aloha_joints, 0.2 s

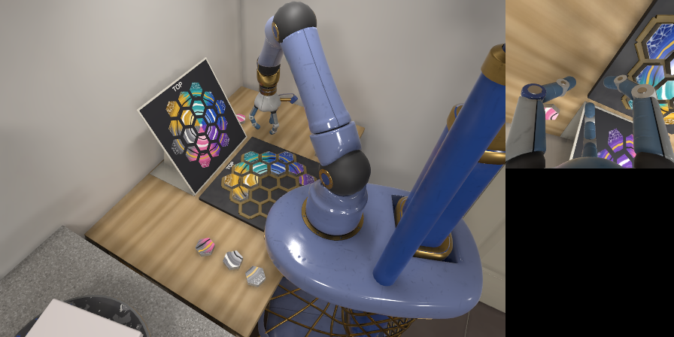R joints 51 41 -13 101 13 40 -140, 290 -414 71, -1 1 -100, 36 93 1, 49, tips 0 -32 147, 28 16 147, -28 16 146. Torso joints 579. Base. Camera 168 542 892, 12 -66 -74, -99 -17 -1
[0.894, 0.718, -0.226, 1.759, 0.231, 0.707, -2.450, 0.35, 0.000, -0.032, 0.147, 0.028, 0.016, 0.147, -0.028, 0.016, 0.146, 0.579, 0.000, 0.000, 0.000]

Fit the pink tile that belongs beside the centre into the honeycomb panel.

[0.880, 0.863, -0.226, 1.464, 0.232, 0.845, -2.390, 0.35, 0.000, -0.033, 0.147, 0.028, 0.016, 0.147, -0.028, 0.016, 0.146, 0.579, 0.000, 0.000, 0.000]
